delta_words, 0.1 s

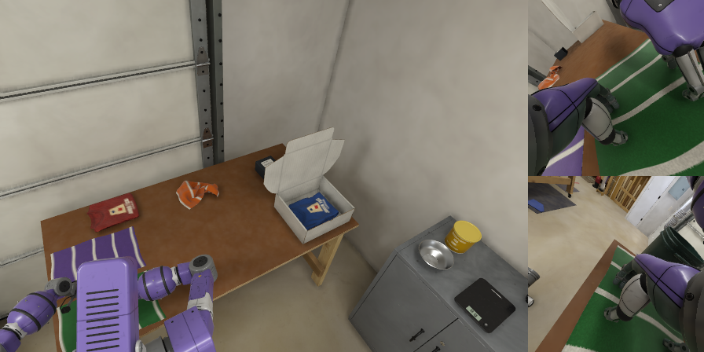R -503 1372 456, 0 100 0, -86 0 -51, 49, tips 15 14 124, 21 79 126, 4 79 126, -13 80 121. L -584 1373 581, 0 100 0, -86 0 -51, 49, tips 15 -15 124, 21 -79 125, 4 -79 126, -13 -80 122. Base. Camera 1390, 5 70 71, 100 -8 0

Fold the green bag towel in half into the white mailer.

R down 4 open 1t500500500i500500500r500500500 L down 4 open 1t500500500i500501500m500500500r500500500 B500500500
